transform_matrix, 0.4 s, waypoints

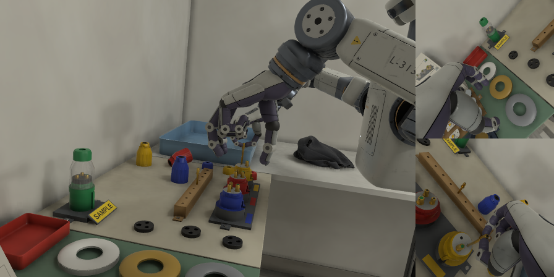R 457 -158 910, 6 2 -100, 94 33 6, 0, tips 18 35 106, 19 55 108, 6 45 63, -10 43 56, -22 42 51. L 415 385 1034, 0 0 -100, -97 26 0, 60, tips 15 -9 125, 24 -84 126, 6 -84 126, -10 -40 66, -22 -39 59. Camera 374 938 1171, 17 -96 -21, -98 -20 9
right matrix: -0.333 0.941 0.057 0.457 0.943 0.332 0.024 -0.158 0.003 0.062 -0.998 0.910; gripper: 0.000; thumb: 0.018 0.035 0.106; index: 0.019 0.055 0.108; middle: 0.006 0.045 0.063; ring: -0.010 0.043 0.056; little: -0.022 0.042 0.051
left matrix: -0.256 -0.967 0.000 0.415 -0.967 0.256 -0.001 0.385 0.001 -0.001 -1.000 1.034; gripper: 0.060; thumb: 0.015 -0.009 0.125; index: 0.024 -0.084 0.126; middle: 0.006 -0.084 0.126; ring: -0.010 -0.040 0.066; little: -0.022 -0.039 0.059

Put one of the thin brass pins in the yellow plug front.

right matrix: -0.322 0.945 0.060 0.458 0.947 0.322 0.024 -0.158 0.003 0.064 -0.998 0.901; thumb: 0.019 0.040 0.103; index: 0.020 0.050 0.105; ring: -0.010 0.044 0.055; little: -0.021 0.041 0.052
left matrix: -0.246 -0.969 -0.002 0.415 -0.969 0.246 0.005 0.385 -0.004 0.003 -1.000 1.033; gripper: 0.059; thumb: 0.015 -0.010 0.125; index: 0.023 -0.084 0.125
